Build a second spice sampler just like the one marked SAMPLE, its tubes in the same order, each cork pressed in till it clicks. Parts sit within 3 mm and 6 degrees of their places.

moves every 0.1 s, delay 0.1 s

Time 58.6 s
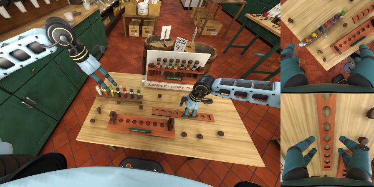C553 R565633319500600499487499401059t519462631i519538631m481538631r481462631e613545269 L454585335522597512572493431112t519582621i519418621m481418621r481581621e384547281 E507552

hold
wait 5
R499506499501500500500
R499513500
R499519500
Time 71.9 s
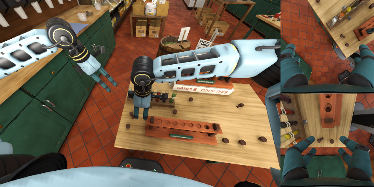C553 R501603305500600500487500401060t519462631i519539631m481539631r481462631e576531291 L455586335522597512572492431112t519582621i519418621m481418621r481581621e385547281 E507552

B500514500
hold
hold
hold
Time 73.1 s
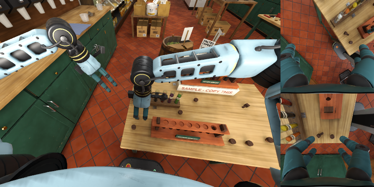C553 R501603305500600500487500401060t519462631i519539631m481539631r481462631e574531292 L454585335522597512572492431112t519582621i519418621m481418621r481581621e384547281 E507552

E418499
E389499
E373499
E374499
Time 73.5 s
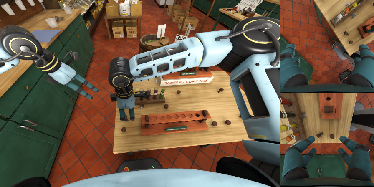C552 R481603303500600500514500401060t519462631i519539631m481539631r481462631e555531310 L428586319518597517588492453112t519582621i519418621m481418621r481581621e375547248 E491552

E392499
E425499
hold
hold
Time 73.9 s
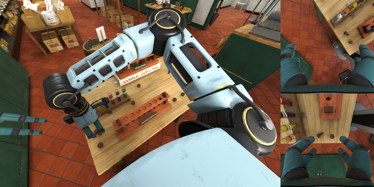C552 R450603287500600500558500419060t519462631i519539631m481539631r481462631e513531327 L395586277508597523600492499112t519582621i519418621m481418621r481581621e381547190 E464552

hold
hold
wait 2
R500501500500501500500t500501500i500499500m500499500r500501500 L500499499
R495507502500508500500t500512500i500488500m500488500r500512500 L495499493496500501500
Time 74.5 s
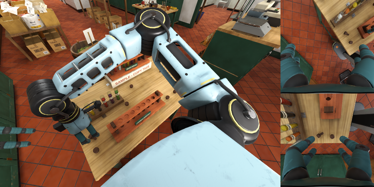C552 R447603284500600500563500422060t519462631i519539631m481539631r481462631e507531328 L393586270506597524600492505112t519582621i519418621m481418621r481581621e384547182 E461552

R488514504500517500500 L489499487492500502500
R480523506500528500500t500511500i500488500m500488500r500512500 L480499479487500503500
R474530508500537500500t500503500i500494499m500494499r500506499 L475499474484500504500
R470536509500542501500t500502500i500497500m500497500r500503500 L474499473484500505500
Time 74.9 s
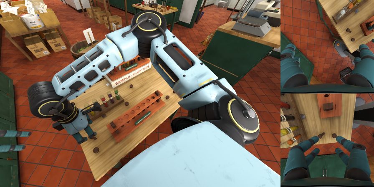C552 R443607285500600500551499414039t519473631i519528631m481528631r481472631e504533327 L389586267505598517600494505112t519582621i519418621m481418621r481581621e384547183 E461552

R469538510501544501500t500505499i500492498m500492498r500507498 L478499476486500504500
R470539510501545501500t500500501i500499500m500499500r500500501 L486499484490500503500
R472539509501544501500t500504499i500493498m500493498r500507498
R478537507501539501500t500498501i500503501m500503501r500498501
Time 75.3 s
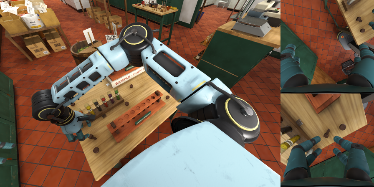C552 R432620288501600500501500400030t519476631i519523630m481523630r481477631e495541321 L381586259501600502600499506112t519582621i519418621m481418621r481581621e384547183 E461552

R484533505500533502500t500499500
R491526503500522502500i500504501m500504501
R497519501
R500511500500505501500
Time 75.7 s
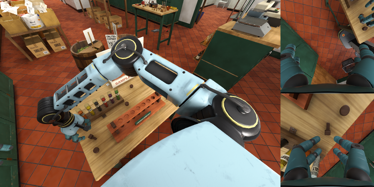C552 R427630290501600500469500405033t519475631i519524631m481524631r481476631e492546319 L381586258500600500600500506112t519582621i519418621m481418621r481581621e384547183 E461552

R501506500
hold
hold
hold
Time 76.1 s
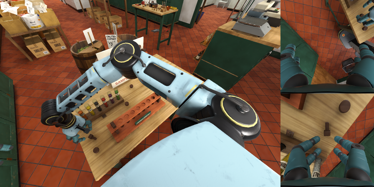C552 R427633290500600500464500407034t519475631i519525631m481525631r481475631e491547318 L381586258500600500600500506112t519582621i519418621m481418621r481581621e384547183 E461552

hold
R502507500
R502515500501501500500
R502523500
R501526500
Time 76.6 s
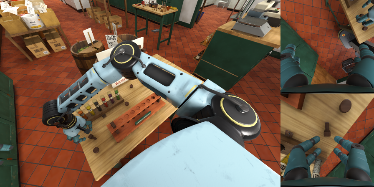C552 R427635290500600500464500407034t519475631i519525631m481525631r481475631e491548318 L381586258500600500600500506112t519582621i519418621m481418621r481581621e384547184 E461552

R501525500
R501519500
R502512500
hold
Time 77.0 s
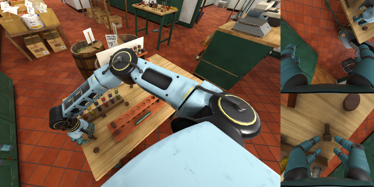C552 R427643290500600500464501407034t519475631i519525631m481525631r481475631e490553317 L381586258500600500600500506112t519582621i519418621m481418621r481581621e384547184 E461552

hold
hold
hold
Rt500511500i500489500m500489500r500505500
hold
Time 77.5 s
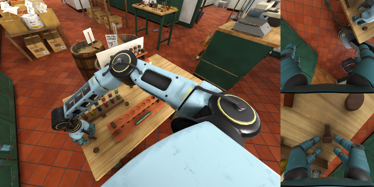C552 R427644290500600501464501407034t519475631i519525631m481525631r481475631e489554316 L381586258500600500600500506112t519582621i519418621m481418621r481581621e384547183 E461552

Rt500505500i500495500m500495500r500505500
Rt500501500i500499500m500496500r500505500
Rr500505500
Rt500505498i500493498m500494498r500505498
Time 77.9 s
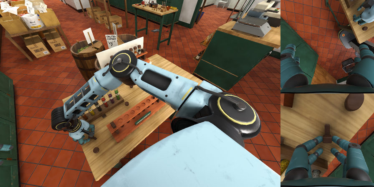C552 R427644290500600501464501407020t519482631i519519631m481517631r481481631e489554317 L381586258500600500600500506112t519582621i519418621m481418621r481581621e384547183 E461552

Rt500512495i500481493m500483493r500516493
Rt500519491i500471486m500474486r500525487
Ri500471485
Rt500518493i500472486m500485492r500515493
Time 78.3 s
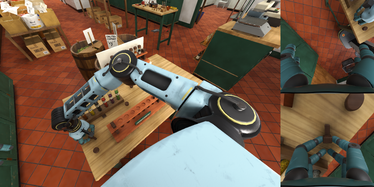C552 R427644290500600501464501407016t519484630i519517631m481505627r481493627e489554316 L381586258500600500600500506112t519582621i519418621m481418621r481581621e384547184 E461552

Rt500516494i500473487m500487493r500513493
Ri500474487m500488493r500513494
Rt500515494i500475488m500488494r500512494
Rt500514495i500476489m500490495r500510495
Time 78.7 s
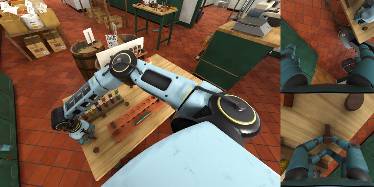C552 R427644290500600501464501407015t519485630i519517631m481504627r481493627e489554316 L381586258500600500600500506112t519582621i519418621m481418621r481581621e384547183 E461552

R501498500t500513495i500478490m500491496r500509496
R501493500m500492496r500508497
R502487500500498500500t500512496i500479491m500493496r500507497
R504476499500489500500i500480492
R507467499500479500500t500511496i500481492m500494497r500506497
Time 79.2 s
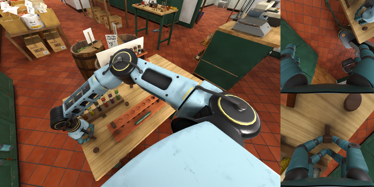C552 R427642290500600501465501406016t519484630i519517631m481505627r481493627e490553317 L381586258500600500600500506112t519582621i519418621m481418621r481581621e384547183 E461552

R515460498500469500500r500505497
R524458497500463500500t500510497i500482493m500495498r500505498
R533460496500459499500i500483493m500496498r500504498
R540464495500458499500
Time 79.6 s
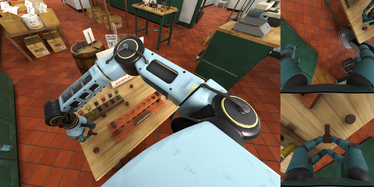C552 R433628289499600501503501400016t519484631i519517631m481505627r481493627e496543322 L381586258500600500600500506112t519582621i519418621m481418621r481581621e384547183 E461552

R545469494500458499500
R547475494499458499500t500509497i500484494m500497499r500503499
R542486494499463499500i500485494m500498499r500502499
R535497496500469498500t500508497i500486495
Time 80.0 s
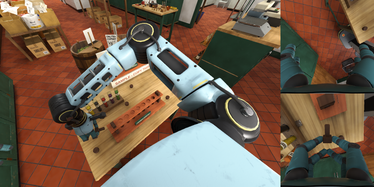C552 R445620287499600500542501409016t519484631i519517631m481505627r481492628e503538327 L381586258500600500600500506112t519582621i519418621m481418621r481581621e384547183 E461552

R523505497500479498500m500499499r500501499
R513509499i500487495e503500502
R506508499
R502505500t500509497i500485494m500497499r500503499
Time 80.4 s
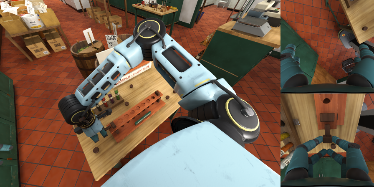C552 R452622286500600500561500421016t519484631i519517631m481506627r481492627e507537330 L381586258500600500600500506112t519582621i519418621m481418621r481581621e384547183 E461552

Rt500510496i500483493m500495498r500504498
Rr500505498
R502500500
hold
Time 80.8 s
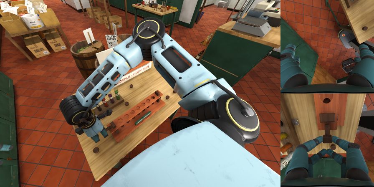C552 R452622286501600500562500421016t519484631i519517631m481505627r481492627e507537329 L381586258500600500600500506112t519582621i519418621m481418621r481581621e384547183 E461552

hold
R502501500
R503503500500499501500
R504504501
R506503502
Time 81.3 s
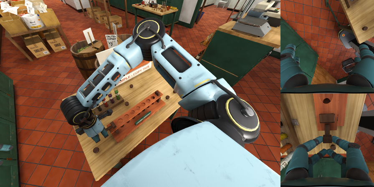C552 R452623286501600500562500421016t519484631i519517631m481505627r481492627e507537330 L381586258500600500600500506112t519582621i519418621m481418621r481581621e384547183 E461552

R507501504
R507500504
R507499504
R507499504
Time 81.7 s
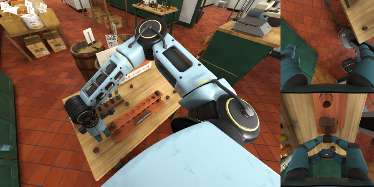C552 R454624288500600500562500422016t519484631i519517631m481505627r481492627e509537331 L381586258500600500600500506112t519582621i519418621m481418621r481581621e384547183 E461552

R507499505
R507500505
R508500505i500482493m500495498r500505498
R508500505
